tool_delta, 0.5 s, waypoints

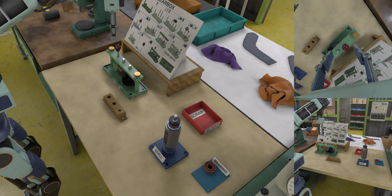R -127 566 986, 1 100 0, -9 0 100, 70. Base. Camera 826, 3 71 70, 100 -5 0

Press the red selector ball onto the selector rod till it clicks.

R521488473500501500500 B500500500
